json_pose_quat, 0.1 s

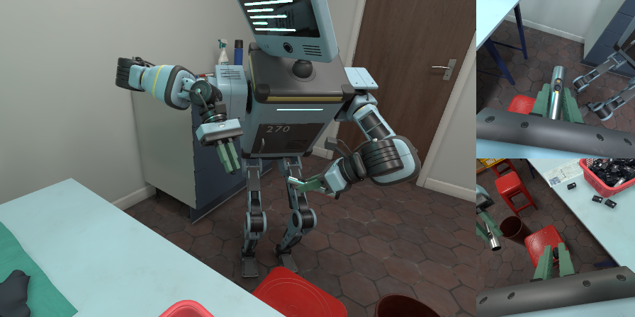R 476 -276 906, 61 29 -74, 44 -90 1, 12. L 485 -73 843, -51 -57 -64, -74 67 0, 23. Camera 1066 -349 1222, -89 13 -44, 13 99 3
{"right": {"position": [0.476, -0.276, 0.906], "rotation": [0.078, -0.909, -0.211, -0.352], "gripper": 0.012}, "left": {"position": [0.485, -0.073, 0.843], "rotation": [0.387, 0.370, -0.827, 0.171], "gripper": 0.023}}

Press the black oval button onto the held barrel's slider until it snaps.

{"right": {"position": [0.467, -0.221, 0.909], "rotation": [0.107, -0.891, -0.272, -0.347], "gripper": 0.000}, "left": {"rotation": [0.387, 0.371, -0.827, 0.171], "gripper": 0.000}}
